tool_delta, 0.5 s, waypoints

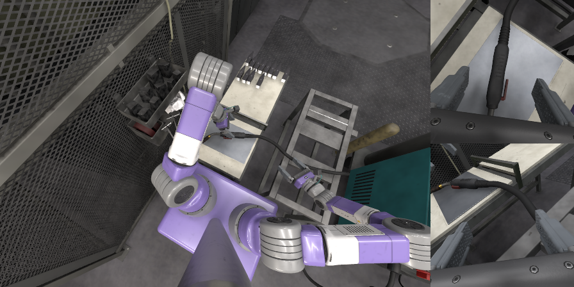R 378 862 217, -48 36 80, 88 14 46, 94. L 87 810 407, 50 87 -3, -6 0 -100, 94. Camera 948, 0 93 36, 100 0 0

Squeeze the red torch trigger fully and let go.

done
